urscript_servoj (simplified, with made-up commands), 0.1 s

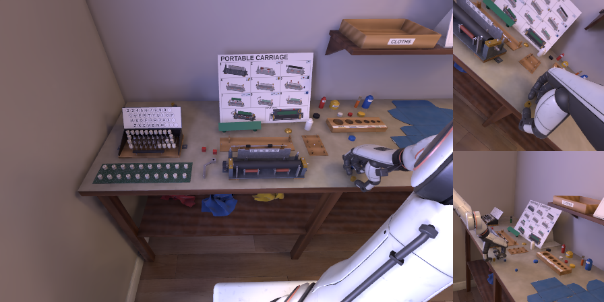R joints 50 13 114 36 50 -107, 491 -315 3, 0 0 -100, 99 17 0, 13, tips 24 42 155, 25 91 157, 9 62 105, -14 57 94, -30 55 84. Torso joints 409. Base. Camera 22 153 628, 71 -1 -71, -2 -100 0
servoj([0.8660, 0.2319, 1.9954, 0.6267, 0.8731, -1.8678])
rq_move(230)
set_thumb([0.024, 0.042, 0.155])
set_index([0.025, 0.091, 0.157])
set_middle([0.009, 0.062, 0.105])
set_ring([-0.014, 0.057, 0.094])
set_little([-0.030, 0.055, 0.084])
set_torso([0.409])
set_base([0.000, 0.000, 0.0000])

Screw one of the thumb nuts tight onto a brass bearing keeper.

servoj([0.8663, 0.2369, 2.0015, 0.6412, 0.8641, -1.8791])
set_middle([0.008, 0.062, 0.106])
set_little([-0.030, 0.056, 0.084])
